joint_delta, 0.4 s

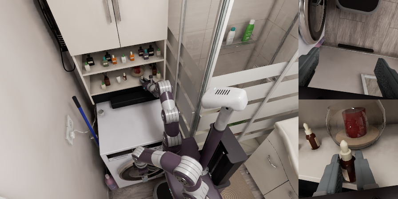R joints 92 24 25 98 -28 -49 -166, 120 -780 1021, 32 -93 -19, -94 -33 1, 24. L joints -48 14 -8 121 0 53 48, 280 -56 1000, 0 0 -100, 0 100 0, 94. Torso joints 630. Camera 293 330 2062, -13 -64 -76, -97 24 -4

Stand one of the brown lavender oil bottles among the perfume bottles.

R502485494507489510511476 L500499500501500500500500
